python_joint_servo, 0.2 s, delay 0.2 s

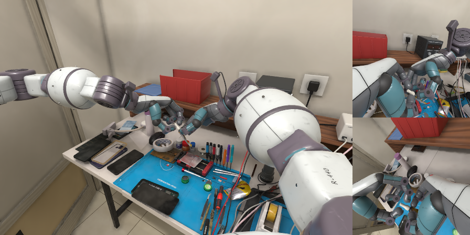R joints 112 53 -78 87 126 -77 26, 708 -177 203, -72 49 -49, 69 50 -52, 3, tips 24 41 133, 27 73 135, 8 55 83. L joints 116 32 -86 117 40 -55 110, 712 -163 220, 4 -66 -75, -100 2 -8, 7, tips 24 -39 133, 26 -78 136, 9 -54 93. Torso joints 344. Camera 241 -473 560, 74 49 -47, 54 -84 -2
right.servo_j([1.956, 0.925, -1.368, 1.525, 2.200, -1.349, 0.457])
right.gripper.move(0.003)
right.move_thumb(0.024, 0.041, 0.133)
right.move_index(0.027, 0.073, 0.135)
right.move_middle(0.008, 0.055, 0.083)
left.servo_j([2.019, 0.565, -1.501, 2.040, 0.691, -0.957, 1.911])
left.gripper.move(0.007)
left.move_thumb(0.024, -0.039, 0.133)
left.move_index(0.026, -0.078, 0.136)
left.move_middle(0.009, -0.054, 0.093)
torso.move(0.344)

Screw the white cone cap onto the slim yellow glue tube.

right.gripper.move(0.000)
right.move_thumb(0.024, 0.042, 0.132)
right.move_index(0.027, 0.071, 0.134)
right.move_middle(0.008, 0.054, 0.083)
left.gripper.move(0.000)
left.move_thumb(0.024, -0.044, 0.133)
left.move_index(0.027, -0.072, 0.136)
